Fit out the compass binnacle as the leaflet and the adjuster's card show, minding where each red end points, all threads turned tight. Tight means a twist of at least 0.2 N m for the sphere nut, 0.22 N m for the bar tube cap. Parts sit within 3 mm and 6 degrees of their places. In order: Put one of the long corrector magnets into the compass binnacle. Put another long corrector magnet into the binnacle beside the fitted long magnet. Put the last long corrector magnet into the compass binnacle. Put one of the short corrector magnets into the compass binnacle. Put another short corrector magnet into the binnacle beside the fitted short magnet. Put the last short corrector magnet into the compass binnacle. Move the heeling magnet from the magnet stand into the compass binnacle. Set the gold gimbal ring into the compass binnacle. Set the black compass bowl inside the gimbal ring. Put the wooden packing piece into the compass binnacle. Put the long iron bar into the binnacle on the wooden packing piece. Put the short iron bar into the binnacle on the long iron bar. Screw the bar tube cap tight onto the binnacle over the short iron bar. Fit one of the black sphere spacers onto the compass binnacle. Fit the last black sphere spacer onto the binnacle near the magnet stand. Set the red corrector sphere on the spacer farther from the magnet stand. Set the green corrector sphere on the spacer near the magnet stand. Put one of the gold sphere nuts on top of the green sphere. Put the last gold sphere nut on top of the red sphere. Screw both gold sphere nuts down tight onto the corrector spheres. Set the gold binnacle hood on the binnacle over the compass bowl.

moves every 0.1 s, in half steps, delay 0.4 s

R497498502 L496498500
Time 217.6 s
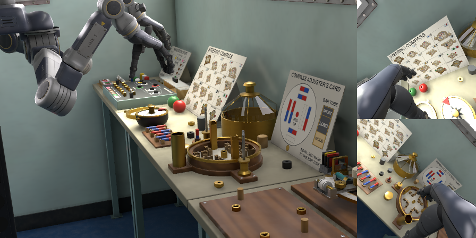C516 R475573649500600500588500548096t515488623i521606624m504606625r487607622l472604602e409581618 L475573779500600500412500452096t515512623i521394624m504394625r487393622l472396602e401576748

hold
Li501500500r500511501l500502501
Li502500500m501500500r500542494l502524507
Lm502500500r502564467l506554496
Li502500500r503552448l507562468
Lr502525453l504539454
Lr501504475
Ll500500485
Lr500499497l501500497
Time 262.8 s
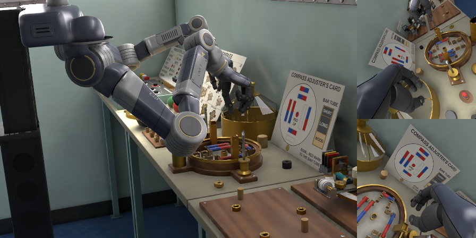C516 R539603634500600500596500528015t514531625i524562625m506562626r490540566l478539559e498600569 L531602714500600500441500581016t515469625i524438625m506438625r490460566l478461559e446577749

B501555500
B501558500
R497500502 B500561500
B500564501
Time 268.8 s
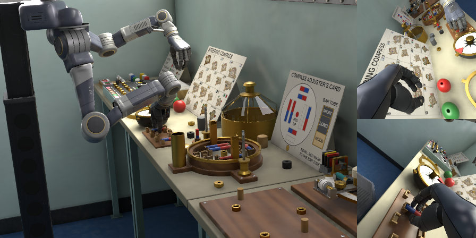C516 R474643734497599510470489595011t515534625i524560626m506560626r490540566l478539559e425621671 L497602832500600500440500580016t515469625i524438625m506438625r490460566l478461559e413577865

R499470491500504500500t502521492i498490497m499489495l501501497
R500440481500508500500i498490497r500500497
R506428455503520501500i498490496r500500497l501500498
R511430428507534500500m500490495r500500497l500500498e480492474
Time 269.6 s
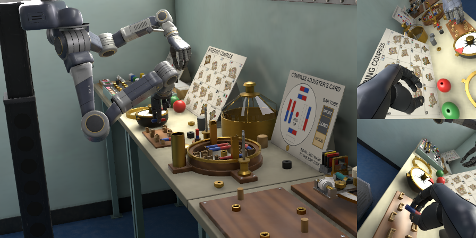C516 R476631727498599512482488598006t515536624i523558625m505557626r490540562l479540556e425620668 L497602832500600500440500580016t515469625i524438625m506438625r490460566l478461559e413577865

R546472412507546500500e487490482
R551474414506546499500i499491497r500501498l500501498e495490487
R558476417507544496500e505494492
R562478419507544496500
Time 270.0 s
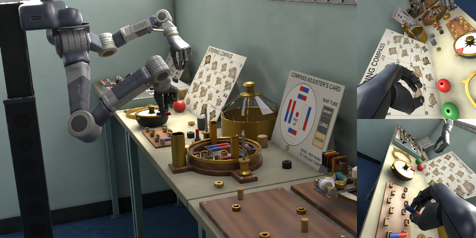C516 R482621707504598518515481597006t515536624i523558625m506557625r490541559l479540553e418617661 L497602831500600500440500580016t515469625i524438625m506438625r490460566l478461559e413577864

R567482425506544494500r499501499
R571486428504544495500
R576490432504542495500
R580496434505542492500e521486488
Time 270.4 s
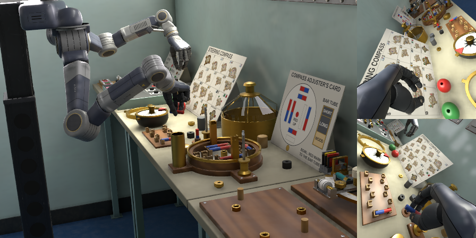C516 R495615688512597522547475585006t515536624i524558625m506557625r490542557l478541551e417615658 L497602831500600500440500580016t515469625i524438625m506438625r490460566l478461559e413577864

R583504437503540494500
R585512440502540492500
R587526446502538492500
R584540453500536493500
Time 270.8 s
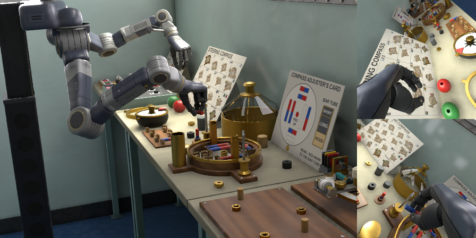C516 R512612672522595520571470564006t515536624i524558625m506558625r490542556l478542551e420613655 L497602831500600500440500580016t515469625i524438625m506438625r490460566l478461559e413577864

R571560463501530495500
R555574475500522496500e515508517
R531572486498512497500
R511558496498506497500
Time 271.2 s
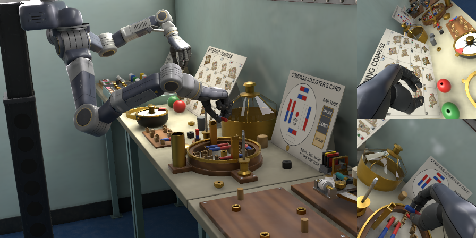C516 R532617658532594515585465539006t515536624i524558625m506557625r490542556l478542551e426610654 L497602831500600500440500580016t515469625i524438625m506438625r490460566l478461559e413577865

R501532502499502498500
hold
hold
hold
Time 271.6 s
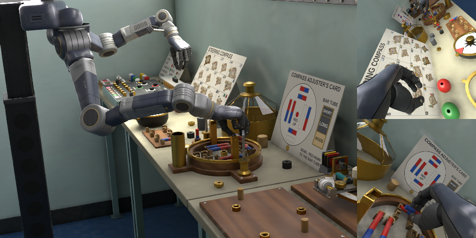C516 R542630652535593511589463527006t515536624i524558625m506557625r490542556l478542551e430611657 L497602831500600500440500580016t515469625i524438625m506438625r490460566l478461559e413577865

hold
R498498504
hold
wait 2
R498504504497502499500
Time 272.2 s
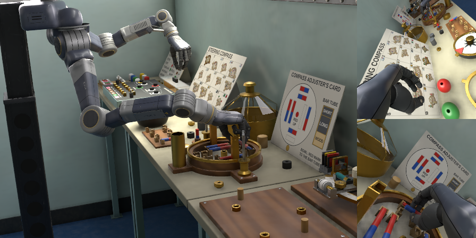C516 R543634652536593510589463527006t515536624i524558625m506557625r490542556l478542551e429613659 L497602831500600500440500580016t515469625i524438625m506438625r490460566l478461559e413577865

R496512505496504498500
R497520502
R497524499
R498516501
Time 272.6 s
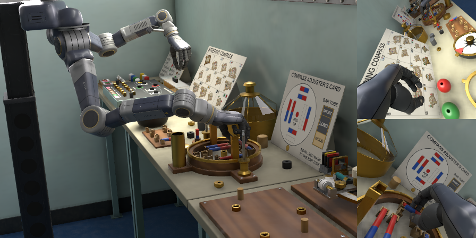C516 R543634653536593510589463526006t515536624i524558625m506557625r490542556l478542551e429613659 L497602831500600500440500580016t515469625i524438625m506438625r490460566l478461559e413577865

hold
hold
hold
Rt501510497i499496499m500495498
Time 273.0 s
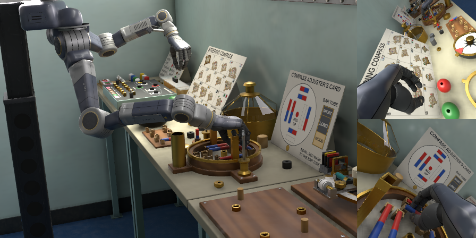C516 R542639653537593508589462526006t515536624i524558625m506558625r490542556l478542551e428615661 L497602831500600500440500580016t515469625i524438625m506438625r490460566l478461559e413577865

Rt501500500i500499500m500499500
R498496501t500498500i500501500m500501500
R498492501t500497500i500503500m500502500
R497468502t500498500m500503500
R493438504498498501500m500503500
R481412511498488501500t500499500r500498503l500499503e505474469
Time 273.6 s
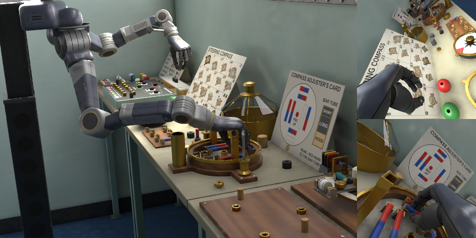C516 R542639653537593508589462526008t515536624i524558626m507558626r490542556l478542551e428615661 L497602831500600500440500580016t515469625i524438625m506438625r490460566l478461559e413577865

R469402523499476503500m500501499r500498506
R456414535499466505500i499501500r500498506l501498506
R445432544498458508500r500500503
R439452550496450509500r500500502l500500503
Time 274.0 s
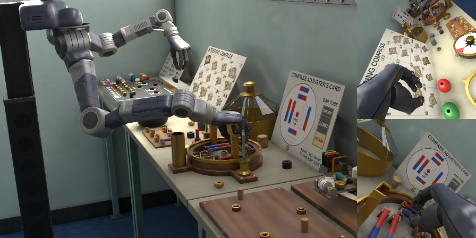C516 R542632654536593508589463526013t515533624i524561626m507561626r490542556l478542551e429614660 L497602831500600500440500580016t515469625i524438625m506438625r490460566l478461559e413577865

R434468553495446508500r500500502l500500502
R433480556495446508500l500500502
R431488557495446508500r500500502e506484487
R432496559492446507500r500500502
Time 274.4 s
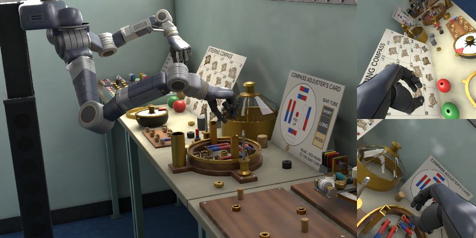C516 R533614661530594515581467548015t515532624i524562626m507562625r490540562l479539557e430607653 L497602831500600500440500580016t515469625i524438625m506438625r490460566l478461559e413577865

R431502557492444507500
R431508560494444506500
R432514559493446504500
R432520559490446503500e504494495
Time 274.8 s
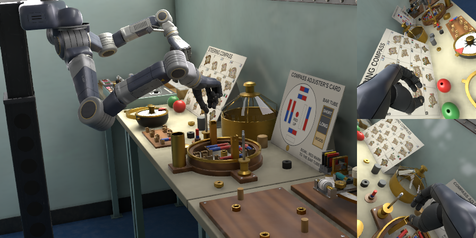C516 R520610672519596520561473574015t515532624i523562626m507562625r490540564l478539559e431604650 L497602831500600500440500580016t515469625i524438625m506438625r490460566l478461559e413577864

R434528558490446503500e497478479
R437540554492450502500e493472472
R439554550494454501500e492484482
R450570541496462500500e492508502
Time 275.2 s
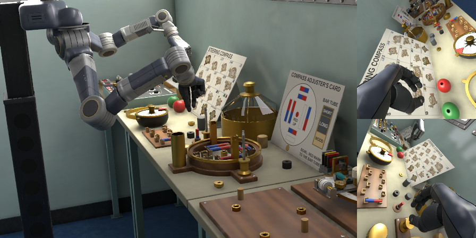C516 R505611684507598519527480594015t515532624i523562626m507562625r490540566l478539559e432604650 L497602831500600500440500580016t515469625i524438625m506438625r490460566l478461559e413577864

R464578530497472499500
R478570518497484499500
R491552508
R497528502500498500500
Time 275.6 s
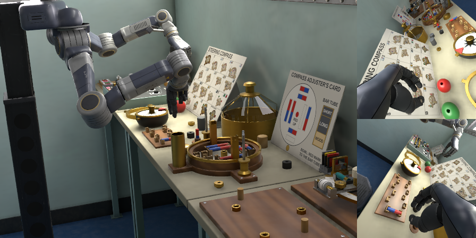C516 R489620698498599512484488598015t515532624i523562626m507562625r490540566l478539559e430600645 L497602831500600500440500580016t515469625i524438625m506438625r490460566l478461559e413577865

R497508499
R497500499
hold
R498500501
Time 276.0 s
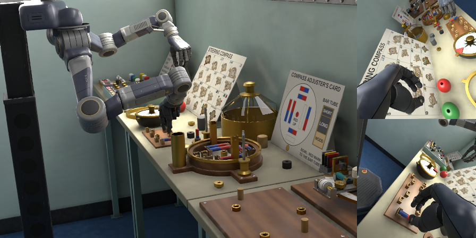C516 R484634702497600510471490595015t515532624i523562626m507562625r490540566l478539559e427605649 L497602832500600500440500580016t515469625i524438625m506438625r490460566l478461559e413577865

R500510500
R499520498
R499526498500502500500
R499528498
R498518501
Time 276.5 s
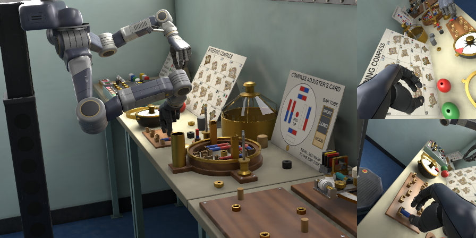C516 R484637702497599510470490595015t515532624i523562626m507562625r490540566l478539559e427606649 L497602831500600500440500580016t515469625i524438625m506438625r490460566l478461559e413577865

R498504501
hold
hold
hold
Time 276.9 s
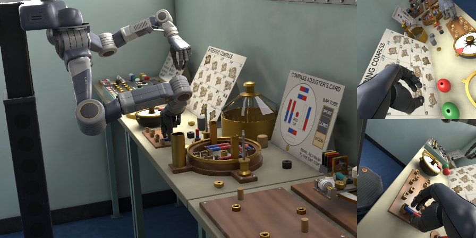C516 R484642702497599510471490595015t515532624i523562626m507562625r490540566l478539559e426607651 L497602831500600500440500580016t515469625i524438625m506438625r490460566l478461559e413577865

R497500499t500504500i500495500m500496500
Rt500505500i500494500m500495500
Rt500505500i500494500
Rt501500500i500499500
Rt501508497i499496498m499497498r500500499
R499496498t502516494i499493497m499494497r500500497l501500498
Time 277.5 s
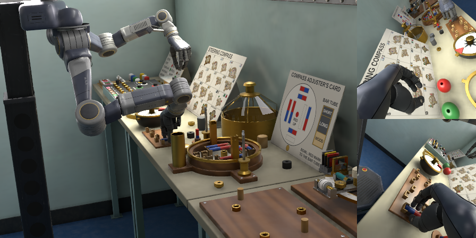C516 R484643702497599510471490595014t515533624i523561626m507562625r490540566l478539559e426608651 L497602831500600500440500580016t515469625i524438625m506438625r490460566l478461559e413577865

R501472495500504500500t502522492i498490496m499492496e505486488
R506446487500510500500t502520492r500500497l501501497
R516440465499528498500t502519493i498490496r500500497
R527448444497546499500l501500498
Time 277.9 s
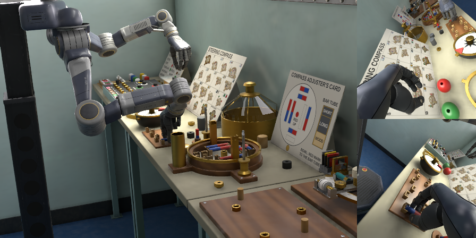C516 R484643702497599510471490595009t515534625i524558626m507558625r490540566l478539559e426608651 L497602832500600500440500580016t515469625i524438625m506438625r490460566l478461559e413577865

R532462432497554499500r500500497l500500498
R534472429497556499500e475490485
R537480429496556500500r500501497l500500498e477490485
R539486428496558500500e482494490
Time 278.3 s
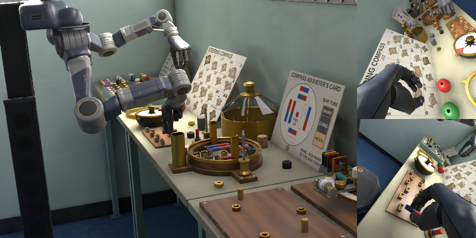C516 R486636699498600510477490597006t515536624i523558625m506558625r490540562l479540557e425605648 L497602832500600500440500580016t515469625i524438625m506438625r490460566l478461559e413577865

R539490428496558500500r500501498l500501498
R537492429496556500500
R537494429497558502500
R537496429497558502500r500501499l500501498
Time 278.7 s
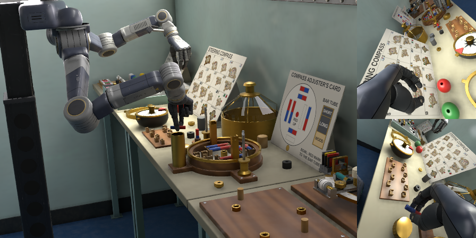C516 R493628684501600507518492598006t515536624i523557625m506558625r490540560l479540554e420603645 L497602831500600500440500580016t515469625i524438625m506438625r490460566l478461559e413577864

R537500429497556502500e497492495
R537506429497556502500e500490493
R533514434497554502500r500501499
R529524443498548501500
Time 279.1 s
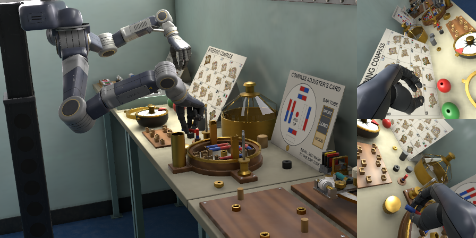C516 R504626666502600503563496577006t515536624i523557625m506558625r490541557l478541552e417602644 L497602831500600500440500580016t515469625i524438625m506438625r490460566l478461559e413577865

R520534463498532501500
R509536481498516501500
R503524494
hold
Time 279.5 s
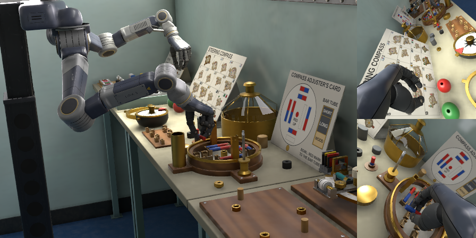C516 R511627652501600501588499548006t515536624i523557625m506558625r490542556l478542551e417601643 L497602831500600500440500580016t515469625i524438625m506438625r490460566l478461559e413577864

hold
R497498502499500498500
hold
hold
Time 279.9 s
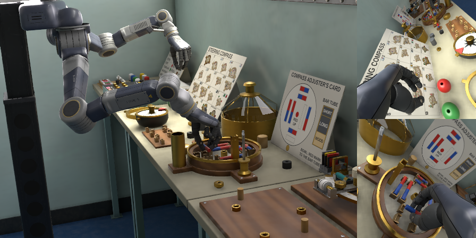C516 R515635644500600500596500529006t515536624i523557625m506558625r490543556l478542550e417603645 L497602831500600500440500580016t515469625i524438625m506438625r490460566l478461559e413577864

R499504503503500501500
R499512503504502502500
R499518503503502501500
R498520504
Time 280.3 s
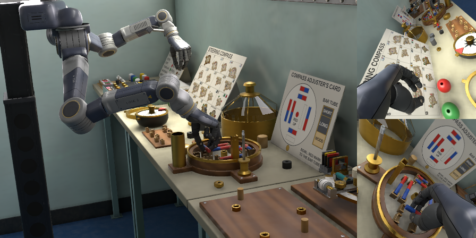C516 R515635644500600500596500529006t515536624i523557625m506558625r490543556l478542550e417604645 L497602831500600500440500580016t515469625i524438625m506438625r490460566l478461559e413577865

R497514502
hold
hold
hold
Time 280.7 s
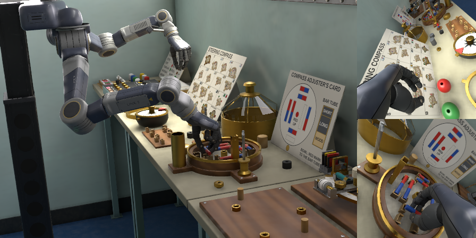C516 R516638645500600502596500528006t515536624i523557625m506558625r490543556l478542550e417605646 L497602831500600500440500580016t515469625i524438625m506438625r490460566l478461559e413577864

Rt501509497i499495498m500496498
R498496501t501500500i500499500m500499500
Rt500498500i500501500m500501500
R497492502t500498500i500503500m500503500
R493470504t500497500i500504500m500504500e500486488
R485446509i500504500m500504500
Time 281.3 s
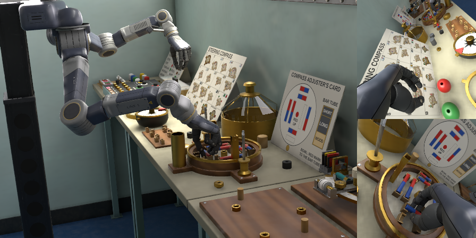C516 R515640645500600502596500528007t515536624i523558625m506558625r490543556l478542550e417605647 L497602831500600500440500580016t515469625i524438625m506438625r490460566l478461559e413577865

R462432527t500497500i500503500r500500503l500499503
R442428548r500499504
R435438571r500498507l501498506e477522516
R441452588500498500500l501499503e497548546
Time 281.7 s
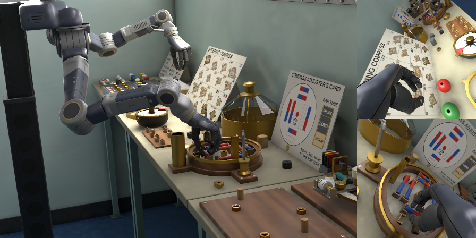C516 R515637645500600502596500528012t515533624i524560625m506561625r490543556l478542550e417604646 L497602831500600500440500580016t515469625i524438625m506438625r490460566l478461559e413577865

R455464601r500500504l501498504e521556562
R472474610499500503500r500500502l501499503e528536546
R495484612r500500502e537512523
R513490613498500501500l500500502e548500511
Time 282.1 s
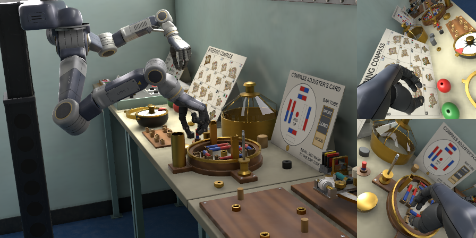C516 R507624653500600501596499528018t515530624i524563625m506563625r490542559l478541553e411606646 L497602831500600500440500580016t515469625i524438625m506438625r490460566l478461559e413577865

R529504608r500500502e557498510
R538520600e557500517
R539544582e536508525
R531560561e513516530
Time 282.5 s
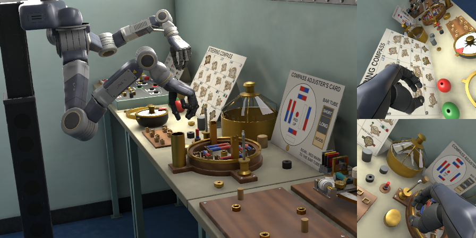C516 R499616679500600501596500528018t515530624i524563625m506564625r490541564l479539558e416614656 L497602832500600500440500580016t515469625i524438625m506438625r490460566l478461559e413577864

R518558534
R505548513
R500526500
R497508499
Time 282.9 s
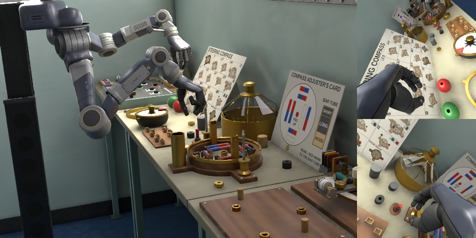C516 R507621700499600500596501528018t515530624i524563625m506564625r490541566l479539559e427614660 L497602832500600500440500580016t515469625i524438625m506438625r490460566l478461559e413577864

hold
hold
hold
hold
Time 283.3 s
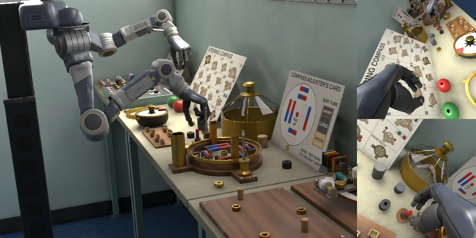C516 R510631705499600500596501528018t515530624i524563625m506564625r490541566l479539559e425618664 L497602832500600500440500580016t515469625i524438625m506438625r490460566l478461559e413577865

R498498497
hold
hold
hold
R499508498499500498500
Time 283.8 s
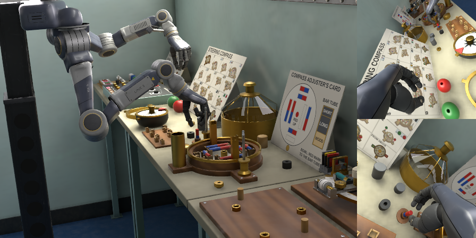C516 R510632705500600500596500528018t515530624i524563625m506564625r490541566l479539559e425618665 L497602832500600500440500580016t515469625i524438625m506438625r490460566l478461559e413577865

R499518498
R497528499
R497532499
R497520499
hold
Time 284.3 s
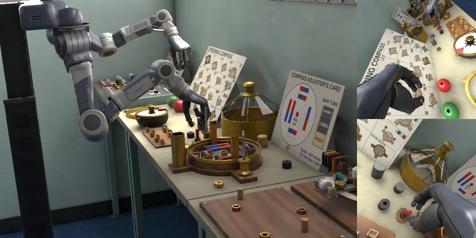C516 R510632705500600500596500528018t515530624i524563625m506564625r490541566l479539559e424618665 L497602832500600500440500580016t515469625i524438625m506438625r490460566l478461559e413577865

hold
R498500501t500504500i500496500m500496500
R498502501i500495500
Rt500504500i500495500m500495500
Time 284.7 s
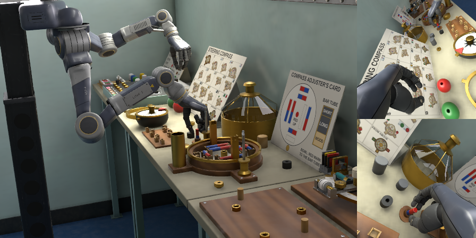C516 R510638705500600500596500528018t515530624i524563625m506564625r490541566l479539559e421620668 L497602832500600500440500580016t515469625i524438625m506438625r490460566l478461559e413577865

Rt500504500i500495500m500495500
Rt500504500i500495500m500495500
Rt500504500i500495500m500495500
Rt500501500i500498500m500499500
Rt501505498i499498499m500499499r500500499
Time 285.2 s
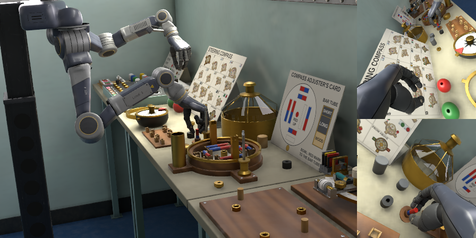C516 R510638705500600500596500528011t515533624i524560625m506560625r490541566l479539559e421621668 L497602832500600500440500580016t515469625i524438625m506438625r490460566l478461559e413577865

Rt501510497i499496498m500497498r500500497l500500498
R499494498t501512495i499495497m500495497l501500497
R498468497t501511497r500500497
R494438494i499494498m499494498r500500497l501501497e533476469
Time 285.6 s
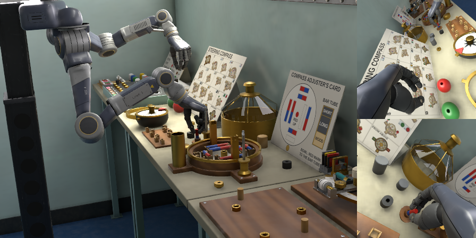C516 R510638705500600500596500528005t515535625i524555626m506556626r490541566l479539559e421621668 L497602832500600500440500580016t515469625i524438625m506438625r490460566l478461559e413577864

R490414483t501510497m499494498e540464458
R481400465r500500497l500500498e536460455
R474412436m500494497r500500497l500500498e514464457
R471436412e487474459
